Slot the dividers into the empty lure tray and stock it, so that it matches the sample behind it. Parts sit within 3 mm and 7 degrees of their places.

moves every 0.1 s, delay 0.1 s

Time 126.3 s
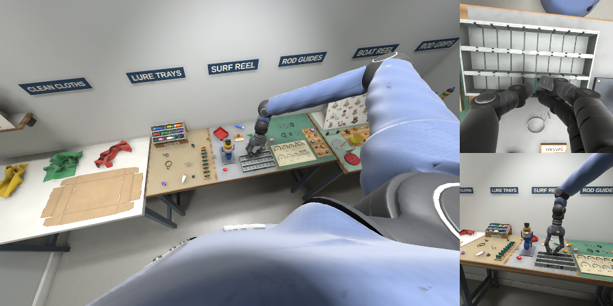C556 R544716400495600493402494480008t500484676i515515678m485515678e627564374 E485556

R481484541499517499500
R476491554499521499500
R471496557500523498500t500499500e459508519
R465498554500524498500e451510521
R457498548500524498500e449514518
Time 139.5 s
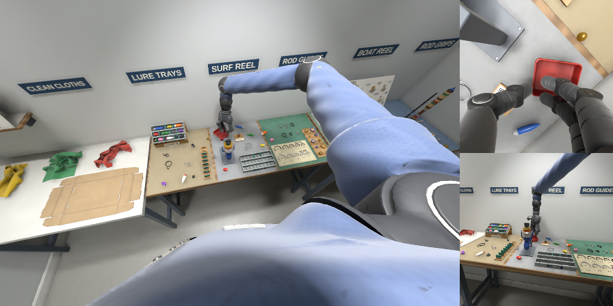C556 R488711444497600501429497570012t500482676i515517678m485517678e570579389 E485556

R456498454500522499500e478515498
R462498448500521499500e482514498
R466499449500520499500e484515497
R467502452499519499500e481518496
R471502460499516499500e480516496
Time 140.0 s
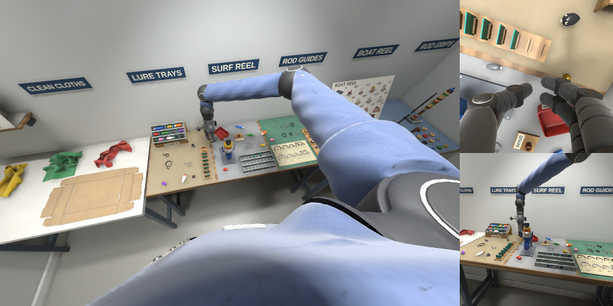C556 R466711419499600502462498592012t500482676i515517678m485517678e561587388 E485556

R477505467499513499500e482514496
R485508476499509499500
R491510485499506500500
R495507492
R498504496
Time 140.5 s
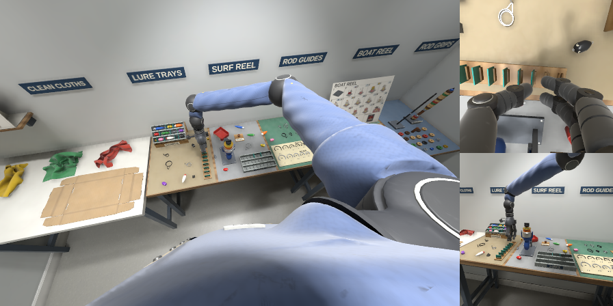C556 R457715406500600500480500598012t500482676i515517678m485517678e555593386 E485556

hold
hold
hold
R500505498
R500511497500501500500
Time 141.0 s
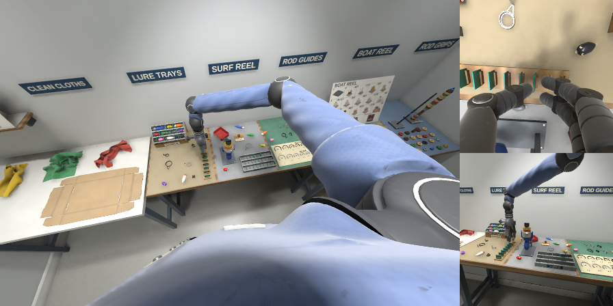C556 R456716406500600500480500598012t500482676i515517678m485517678e555593386 E485556

R500513497
R499511498
R500509498
R500506498
R499502499
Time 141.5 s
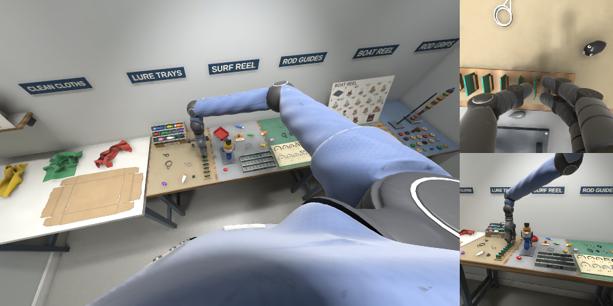C556 R457723405500600500481500598012t500482676i515517678m485517678e554597384 E485556

hold
R499499499t500499501
hold
hold
hold
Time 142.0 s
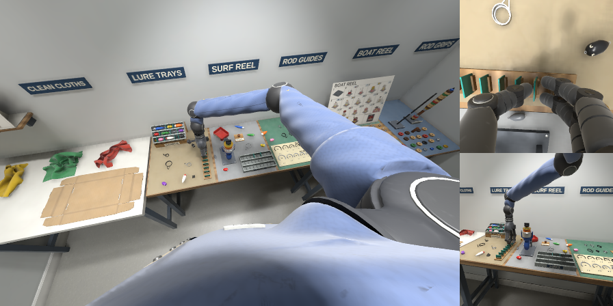C556 R457724405500600500481500598012t500482677i515517678m485517678e554598384 E485556

hold
hold
Rt500499500
hold
hold
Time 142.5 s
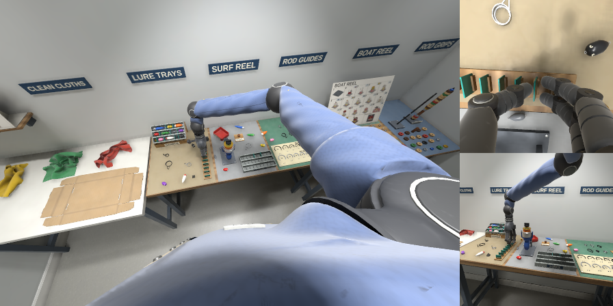C556 R457724405500600500481500598012t500482677i515517678m485517678e554598384 E485556

hold
hold
hold
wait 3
R500499498t500505500i500495500m500496500
R500499497
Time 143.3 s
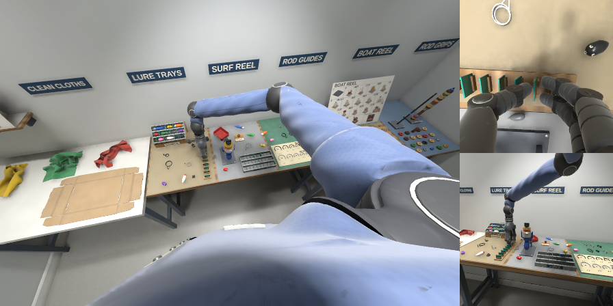C556 R457724405500600500481500598013t500481677i515517678m485517678e554598384 E485556

R500498496t500505500m500496500
R500498497t500505500i500495500m500496500
R500499498t500505500i500495500m500496500
R500498498t500505500i500498500m500496500
R500490499t500502499i500498499m500499499
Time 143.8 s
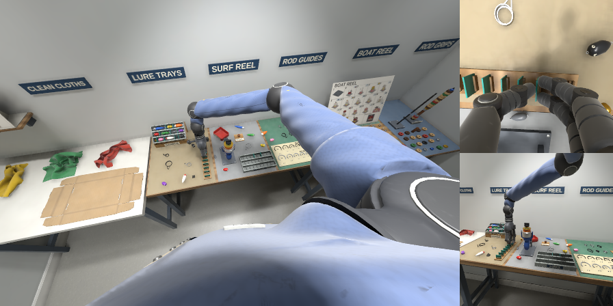C556 R457723404500600500481500598000t500488677i515511679m485512678e554598384 E485556

R501481497500499499500t500505497i500495497m500496498e501489504
R504475490500497500500t500508495i500492496m500493496e507486505
R509475480501493500500t500508496e516488504
R517479466501487500500t500508496i500493497m500493497e524490503
R524486454501481500500e529493501
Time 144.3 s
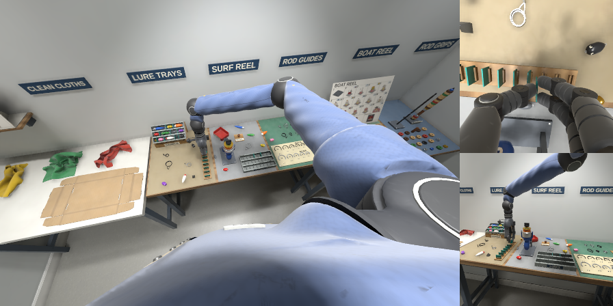C556 R460713398499600501473499596000t500490676i515510678m485511677e562591387 E485556

R527492446502478500500t500508497e530496499
R529497444502476500500e529499498
R533499447501476500500e531499497
R538500450501476500500e534500495
R544499457502477500500e539498493
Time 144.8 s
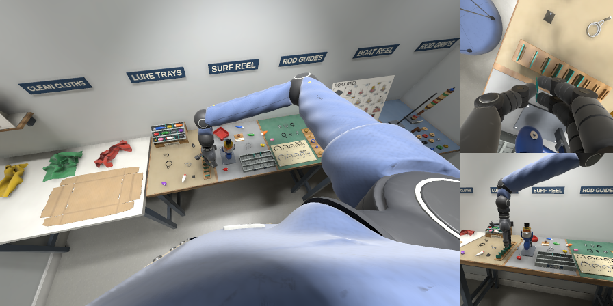C556 R476710371497600505436494576000t500490676i515510678m485511677e579589386 E485556

R551500463502477499500
R555499472502477499500
R558500479502476499500
R559500491502477499500e563488480
R560500501502477498500e566484477
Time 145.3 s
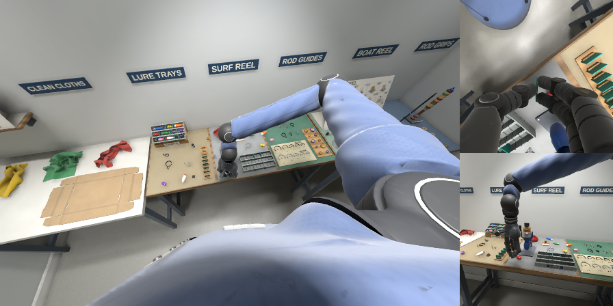C556 R505710355495600509409492541000t500490676i515510678m485511677e608586379 E485556

R553499519503477498500e563482475
R545499534503477498500e555480476
R532499545502478499500e540480481
R522500548502480499500e526484487
R515502543503483499500e516489492
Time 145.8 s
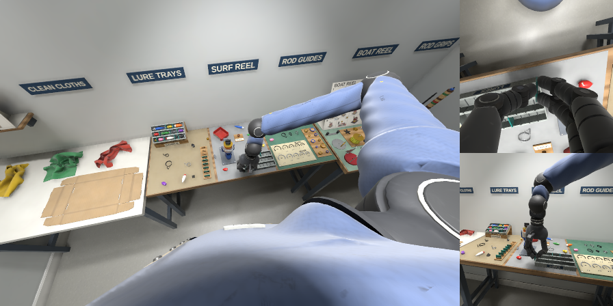C556 R529711371494599511400494499000t500490676i515510678m485511677e631576369 E485556

R511505534503486499500
R508509522502490499500
R505511512502494499500
R502508504
R500503501501499500500
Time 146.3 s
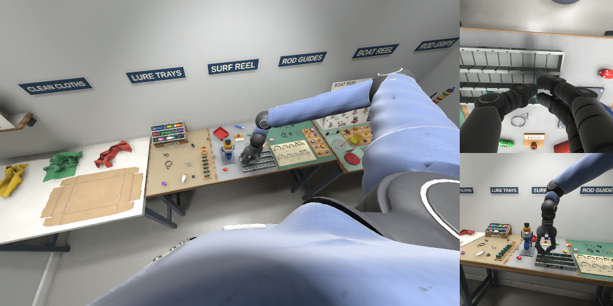C556 R534716385493599513402496479000t500490676i515510678m485511677e633576367 E485556

R499500500
hold
hold
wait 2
R500499498500501500500
R500500497501502501500
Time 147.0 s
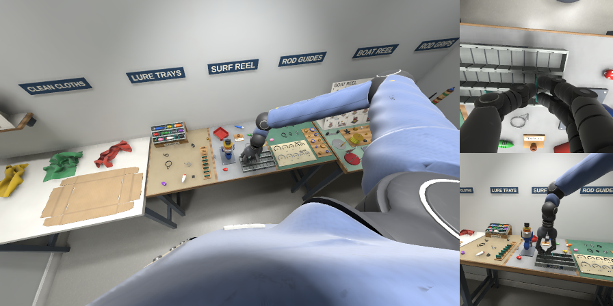C556 R534716386493599514402496479000t500490676i515510678m485511677e634576367 E485556

R500500497
R500501498
R499502499
R499502499
R499501497
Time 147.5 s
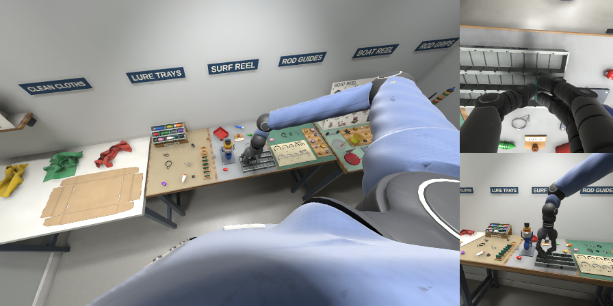C556 R535718385492599514402495481000t500490676i515510678m485511677e634577366 E485556

R500501496
R500502498499500499500
R499502500497500499500
R498501501494500499500
R499500502493500498500
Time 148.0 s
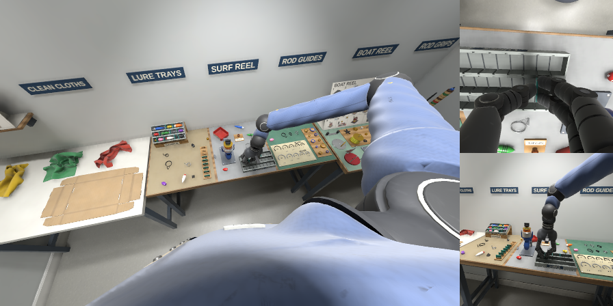C556 R535719385493599511402495481000t500490676i515510678m485511677e632578367 E485556

R499499501495500499500
hold
R500498499
hold
Rt500506497i500495498m500495498
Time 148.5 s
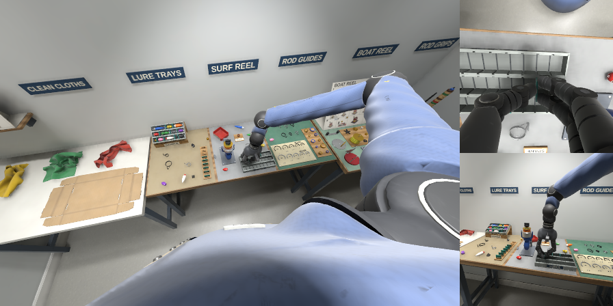C556 R535719385494600505402495481000t500490676i515510678m485511677e631578368 E485556

R499499499t500502499i500498499m500498499
Rt500499500i500501500m500501500
Rt500498500i500502500m500502500
R499499499t500497500i500503500m500503500
Rt500496500i500504500m500504500
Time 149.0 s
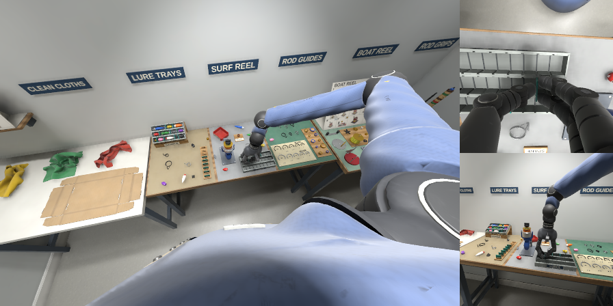C556 R535720386494600505402495481002t500488676i515512678m485513677e631578368 E485556

R499497498t500494500i500504500m500504500
R499486496500501500500
R497476491500503500500i500502500e504488500
R492476476500510500500
R485484459499518500500
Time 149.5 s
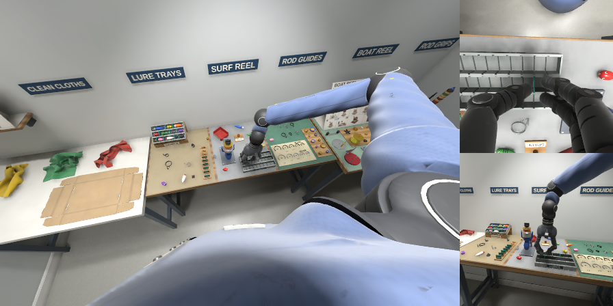C556 R533712381494600506401495488012t500482676i515516678m485517677e632574368 E485556

R474492451499524500500i500501500
R462497454498527500500e467516516
R449499470498527500500
R440499487498527499500
R437499500498527499500e437515524
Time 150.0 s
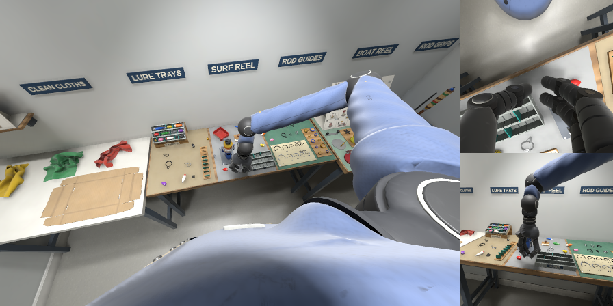C556 R511711363496600505407494536012t500482676i515517678m485517677e611584378 E485556

R438498510499527500500e440509520
R440498519499527500500
R442498525498527500500
R447498532498527500500
R451498538499527500500e457505506
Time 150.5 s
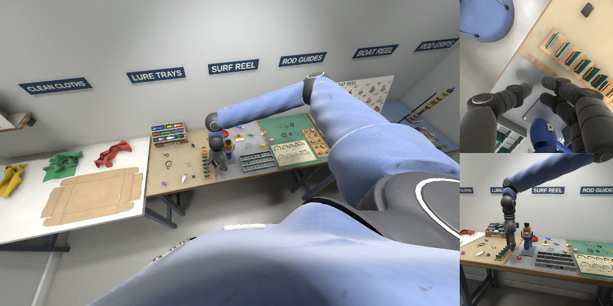C556 R480711374499600503437497577012t500482676i515517678m485517677e580589386 E485556

R456499541499526500500e461504504
R462500541499524500500e466505502
R469503536499521500500e469505501
R475505529500517500500
R483508519501511500500
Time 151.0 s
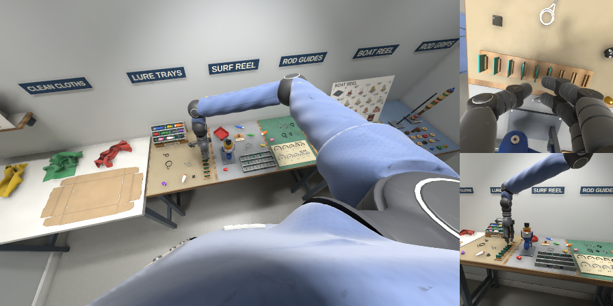C556 R461712395500600499474501597012t500482676i515517678m485517677e561591387 E485556

R491511511501506500500
R496508505501503500500
R498503502
hold
hold
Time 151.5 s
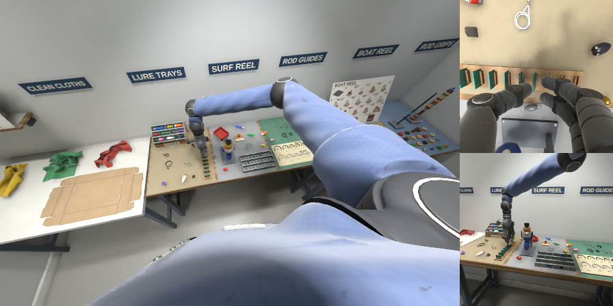C556 R458716398500600500480500598012t500482676i515517678m485517677e557593386 E485556

hold
R500506497
R500512496
R500514496500501500500
R499511498
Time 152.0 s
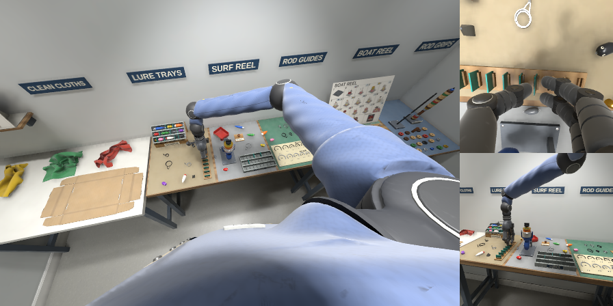C556 R458720398500600500481500598012t500482676i515517678m485517677e557596385 E485556

R499509498
R499506499
R500503499
Rt500499501m500500501
hold
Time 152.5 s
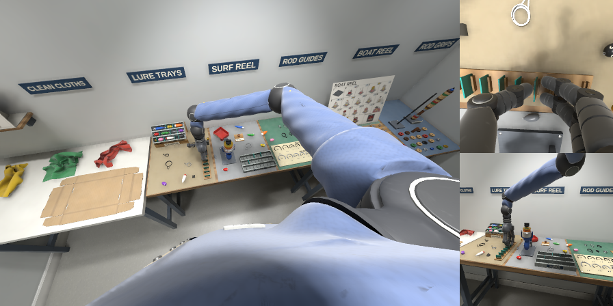C556 R458724397500600500481500598012t500482676i515517678m485517678e556598384 E485556

hold
hold
hold
hold
hold
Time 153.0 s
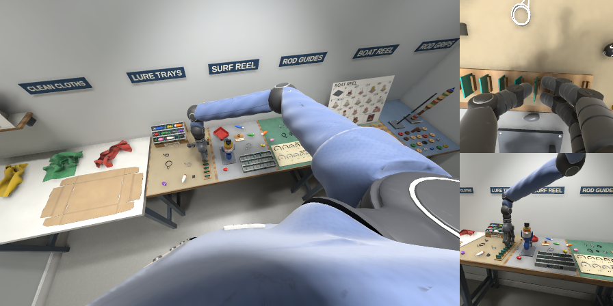C556 R458724397500600500481500598013t500482677i515517678m485517678e556598384 E485556

hold
hold
hold
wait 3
R500498498t500504500i500497500m500496500
R500498497t500505500i500496500m500494500
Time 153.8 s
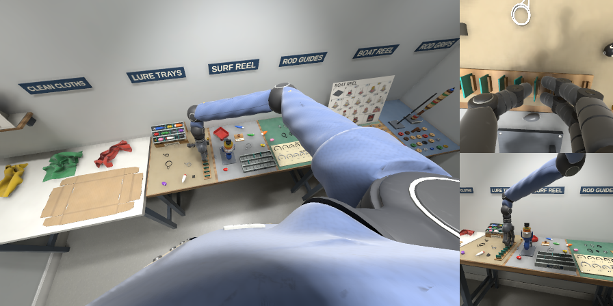C556 R458724397500600500481500598012t500482677i515517678m485516678e556598384 E485556

R500499496t500505500i500496500
Rt500505500i500495500m500494500
Rt500505500i500495500m500494499
R499497498t500505500i500495500m500499499
R499489498t500501500i500499500m500497499
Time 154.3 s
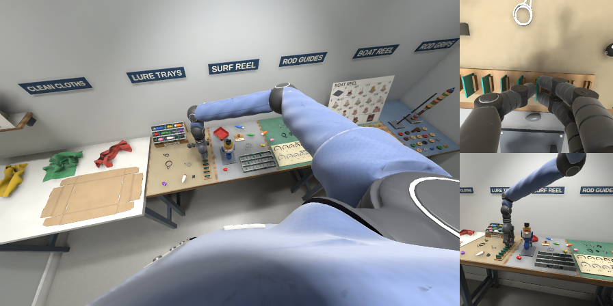C556 R458723397500600500481500598000t500489677i515512679m485512679e557598384 E485556

R501480497500499500500t500504497i500497498m500494497e504489504
R507474490500496500500t500507496i500494497m500490497e512485505
R515474480501493500500t500510495i500493496m500491496e521486504
R526480467501487501500i500493497m500492497e531489502
R535486457501480501500
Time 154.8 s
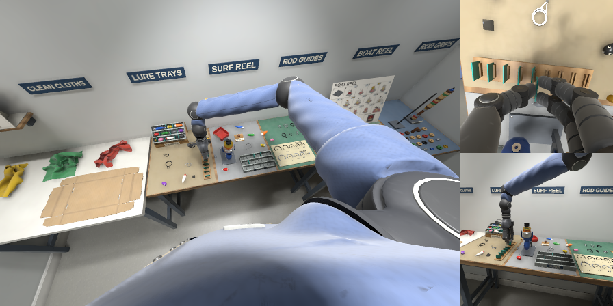C556 R465712388499600502469498595000t500490676i515511677m485509678e567591386 E485556

R540494451501477500500
R541498448501477500500
R541500447502477500500e536499494
R541500450502477499500e534498494
R545499455501477499500e539498491
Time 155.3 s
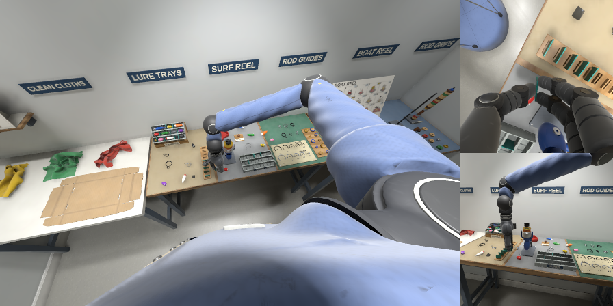C556 R487710362497600506432494573000t500490676i515511678m485509678e586590384 E485556

R551500463501477499500e548497488
R557500483502477499500e560491484
R559499504502477499500e567485479
R557499524502477499500e569480475
R552500535502478499500e563479474
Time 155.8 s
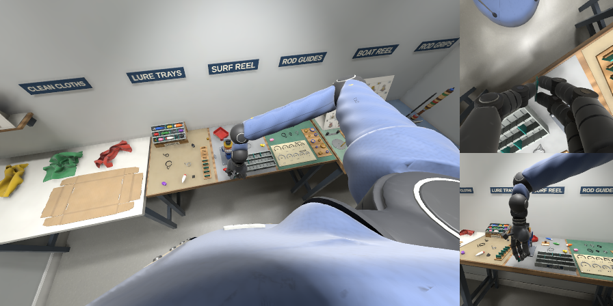C556 R517711357495600508407493537000t500490676i515511678m485509678e617584375 E485556

R549499541502478499500e556479473
R547499542503477499500e551479473
R546499541504477499500e545481473
R543500537503479499500e537485475
R537501532503482499500e528489479
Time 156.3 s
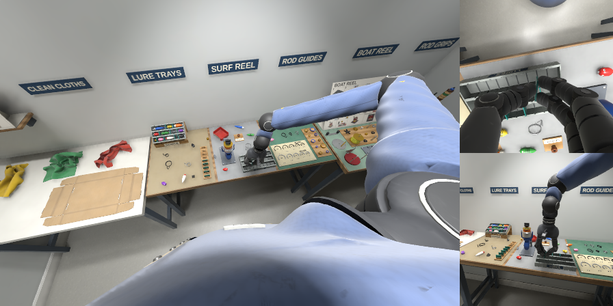C556 R542711380493599511400494496000t500490676i515511678m485509678e642574361 E485556

R530504527503486499500e520494484
R520509517502490499500e512499490
R511511509501494499500
R505508504501497499500
R502503501501499500500
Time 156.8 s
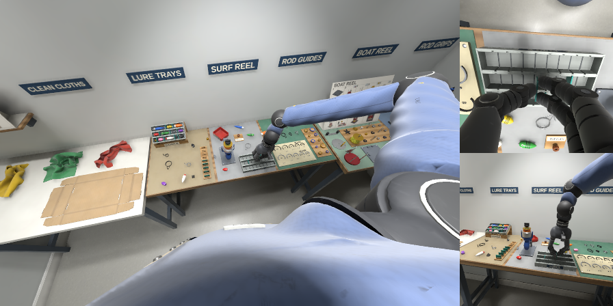C556 R552716389493599512402496479000t500490676i515511678m485509678e647573357 E485556

hold
hold
hold
hold
hold
R498500500501497500500
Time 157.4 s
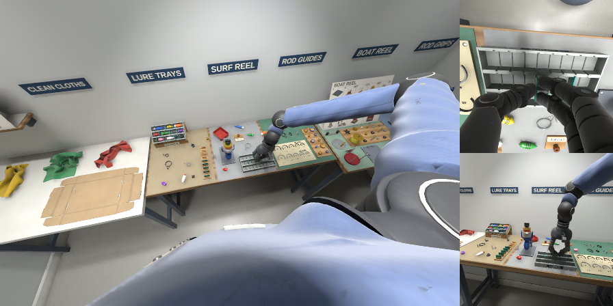C556 R553716389493599512402495479000t500490676i515511678m485509678e648573357 E485556

R498502500501495500500
R498502499501496500500
R499501499
R499501499
R500502498
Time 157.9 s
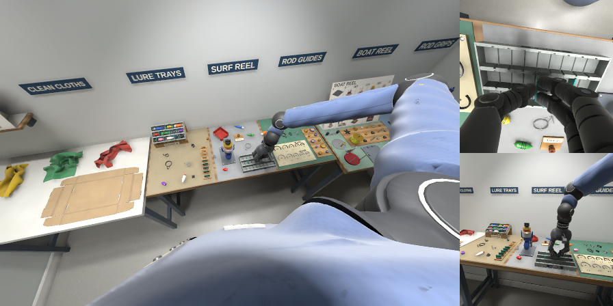C556 R553718390492599513404496474000t500490676i515511678m485509678e648574357 E485556

R500502497
R500501497
R499501498498500500500i500493497m500494498
R499502499497500499500
R499501501494500499500
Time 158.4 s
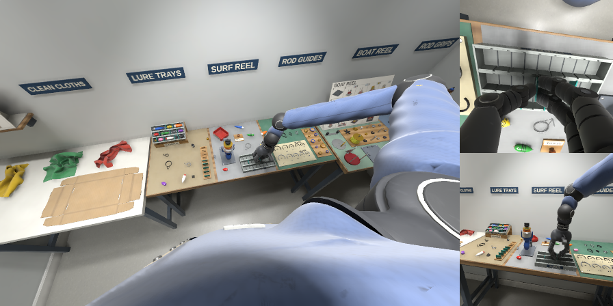C556 R552719389492599511404495474000t500490676i515511677m485509678e647574358 E485556

R499500502493500498500
R499499501495500499500
hold
hold
hold
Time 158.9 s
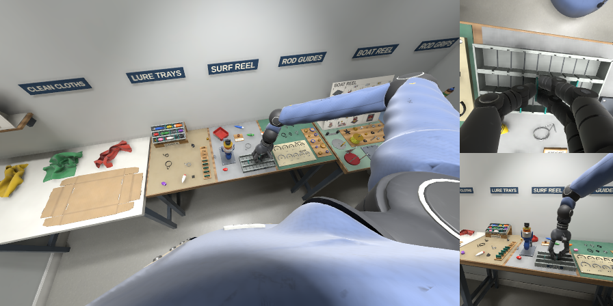C556 R553720390493600504404495474000t500490676i515511677m485510678e644574359 E485556

hold
hold
hold
R499499499t500506497i500495498m500495498
Rt500501500i500499500m500499500
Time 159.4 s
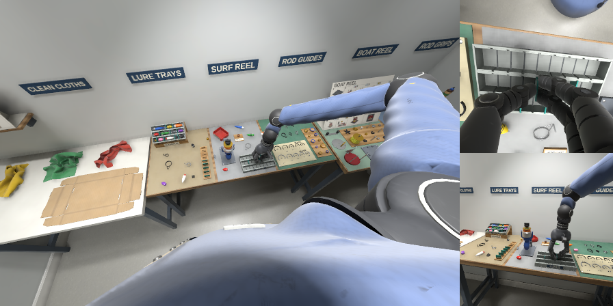C556 R553720390493600504404495474000t500490676i515511677m485510678e644574360 E485556

Rt500499500i500501500m500501500
Rt500498500i500503500m500503500
Rt500497500i500504500m500504500
R499497499t500494500i500506500m500507500
R497488497i500504500m500505500
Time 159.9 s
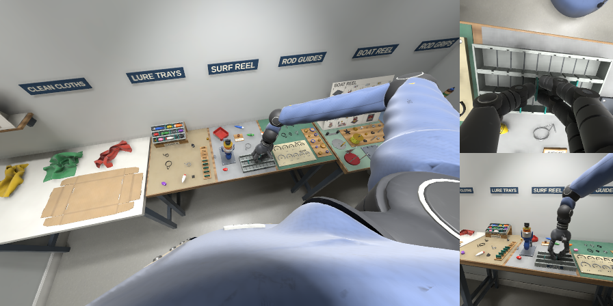C556 R552720390493600504404495474004t500487676i515514678m485513679e644574360 E485556

R493478494500502499500i500502500e501490502
R480477485500509500500t500498500e494494506
R467483474499517500500e486502511
R457490467499522500500e476510516
R452495464499524500500e470515519
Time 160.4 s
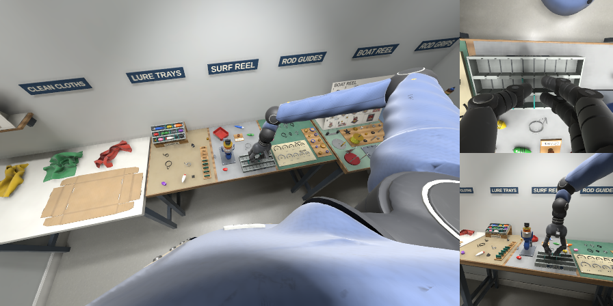C556 R542711382494600504400494492012t500482677i515517678m485517679e638573365 E485556

R451498462499525500500e462518521
R450499461498526500500
R448498466498525500500
R446498472498525500500e445519522
R443499486499525499500
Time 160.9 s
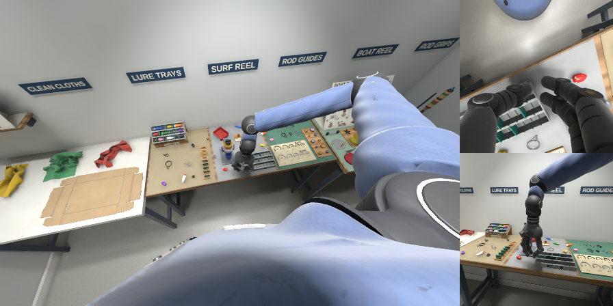C556 R515711363496600504408494538013t500482677i515517678m485517679e613584377 E485556

R441499501499526499500
R442499515498526500500
R448499526498525500500e454506511
R450498534499525500500e455503510
R451498537499525500500e456503508
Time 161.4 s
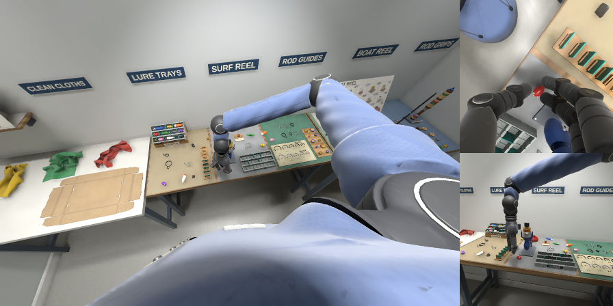C556 R486711369498600502436497577013t500482677i515517678m485517679e583589385 E485556

R455499535499524499500
R459500532499522499500
R466503526500518500500
R472504521500515500500
R481508514500510500500
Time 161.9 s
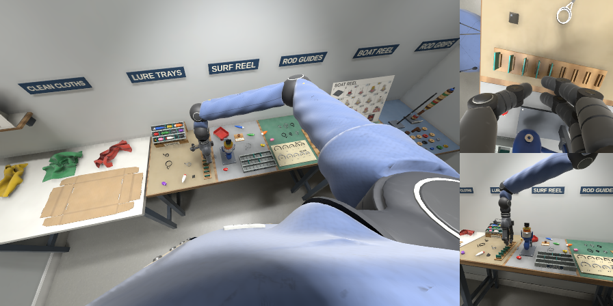C556 R464712387500600500472500596013t500482677i515517678m485517679e563592386 E485556

R488510509501506500500
R495508504
R498503501
R499500499
hold
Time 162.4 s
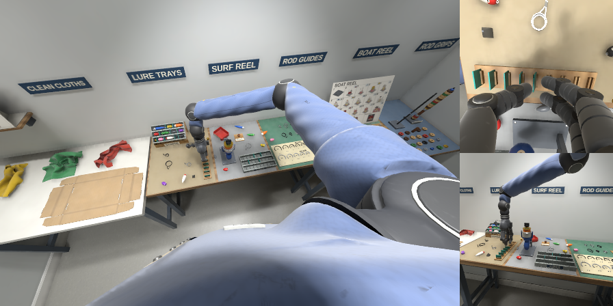C556 R459716391501600500480500598013t500482677i515517678m485517679e559595385 E485556

hold
hold
R500506498500501500500
R500512496e498505498
R500514496
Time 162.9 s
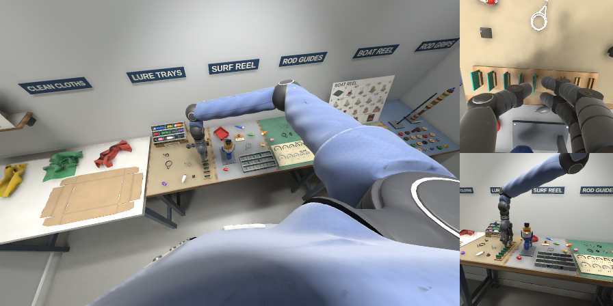C556 R459719390500600500481500598013t500482677i515517678m485517679e559596385 E485556

R500511499
R500509499
R499506499
hold
hold
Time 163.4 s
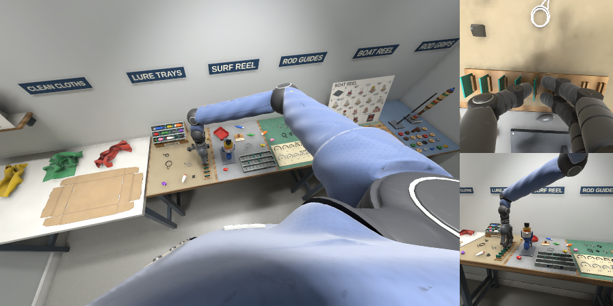C556 R459724390500600500481500598012t500482676i515517678m485517679e558599384 E485556

hold
hold
hold
hold
hold
hold
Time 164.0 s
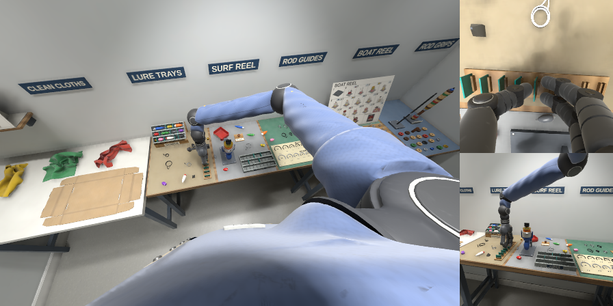C556 R459724390500600500481500598012t500482676i515517678m485517679e558599384 E485556

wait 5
R500499498t500504500i500496500m500494499
R500499497
R500499496t500505500i500496500m500494499
Rt500504500i500496500m500495500
R500499498t500504500i500496500m500496500
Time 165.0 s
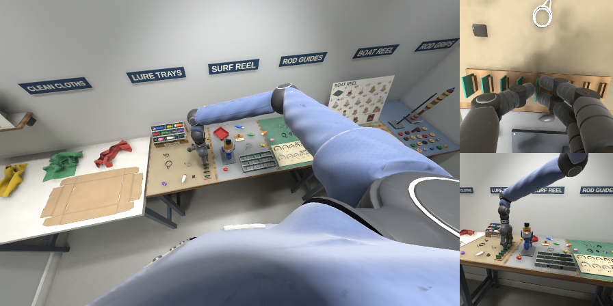C556 R460724389500600500480500598002t500487676i515513678m485512678e559599384 E485556

R500497498t500504500i500496500m500501500
R500490498t500501500i500499500m500498499
R501481497t500503498i500497498m500495498
R507475493500497500500t500506497i500494497m500491497
R515474485501493500500t500509496i500493497m500491497
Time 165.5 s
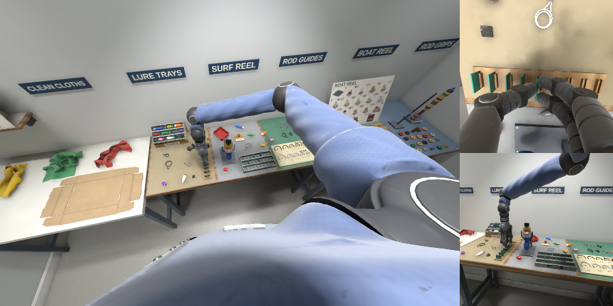C556 R461717388500600500479500598000t500489676i515511678m485510678e562596385 E485556

R528479473501488501500m500493497e531485503
R539486464501483501500e540489500
R545492459501480500500e544495496
R547497457501479500500e543498493
R547499457502479500500e542497492
